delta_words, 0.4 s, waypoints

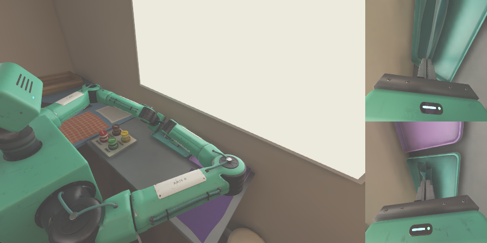R 48 658 735, 37 80 48, -50 60 -62, 2. L -84 657 851, 39 78 48, -49 62 -61, 2. Base. Camera 725, 3 57 82, 100 -5 0

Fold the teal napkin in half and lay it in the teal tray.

R left 17 down 33 near 20 tipnear 4 tipleft 4 open 2 L left 16 down 32 near 20 tipnear 5 tipleft 4 open 1 B500500500
